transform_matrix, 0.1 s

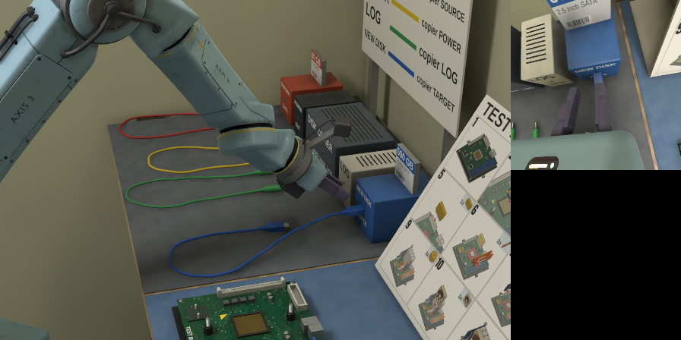R 515 -432 79, 44 -62 -65, -81 -58 0, 24. Camera -570 -725 723, 82 33 -47, 36 -93 -1
matrix: 0.376 -0.815 0.441 0.515 -0.528 -0.580 -0.621 -0.432 0.762 0.000 -0.648 0.079; gripper: 0.024

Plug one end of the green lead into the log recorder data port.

matrix: 0.362 -0.829 0.426 0.532 -0.537 -0.559 -0.632 -0.390 0.762 0.000 -0.647 0.087
